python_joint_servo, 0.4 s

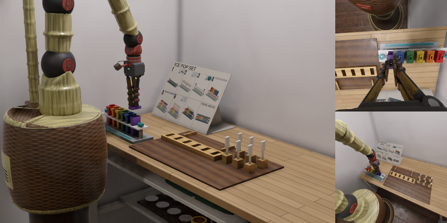R joints -24 4 25 123 -1 28 12, 394 157 172, 0 -1 -100, -21 98 -1, 11. Torso joints 266. Base. Camera -406 -1923 767, 40 87 -28, 91 -42 0
arm.servo_j([-0.411, 0.066, 0.441, 2.142, -0.018, 0.488, 0.215])
arm.gripper.move(0.011)
torso.move(0.266)
base.move(0.000, 0.000, 0.000)

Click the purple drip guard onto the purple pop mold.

arm.servo_j([-0.406, 0.062, 0.441, 2.145, -0.018, 0.488, 0.209])
arm.gripper.move(0.006)
